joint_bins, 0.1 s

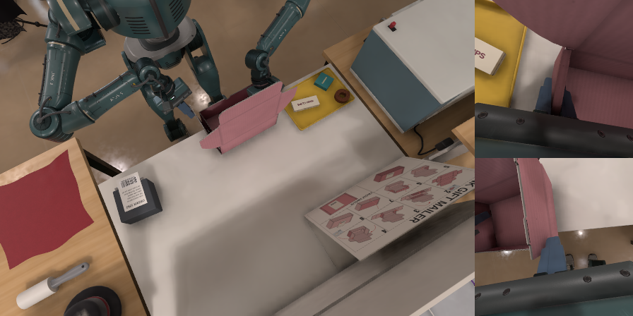R joints 77 38 -84 134 57 -81 92, 373 -48 980, 38 27 -89, 11 -96 -24, 0. L joints 71 57 -93 121 42 -68 76, 465 215 891, 50 -1 -87, 2 -100 2, 9. Torso joints 421. Base. Camera 845 -88 1826, -29 11 -95, 48 87 -4

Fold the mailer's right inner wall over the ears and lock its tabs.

128 128 128 128 128 128 128 1 128 128 128 128 128 128 128 0 128 128 128 128
